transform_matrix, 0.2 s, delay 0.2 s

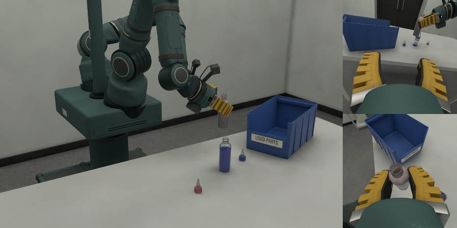R 183 -542 164, 81 -15 -57, -18 -98 0, 29. L 306 -280 121, -12 -99 -9, -99 12 4, 63. Camera -582 -1469 584, 50 80 -35, 85 -53 -1
right matrix: 0.561 -0.181 0.808 0.183 -0.103 -0.983 -0.149 -0.542 0.821 0.001 -0.570 0.164; gripper: 0.029
left matrix: 0.033 -0.992 -0.119 0.306 -0.092 0.116 -0.989 -0.280 0.995 0.043 -0.088 0.121; gripper: 0.063

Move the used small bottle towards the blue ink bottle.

right matrix: 0.565 -0.137 0.813 0.183 -0.076 -0.991 -0.114 -0.516 0.821 0.002 -0.570 0.098; gripper: 0.004
left matrix: -0.023 -0.978 -0.207 0.242 -0.147 0.208 -0.967 -0.359 0.989 0.008 -0.149 0.116; gripper: 0.062
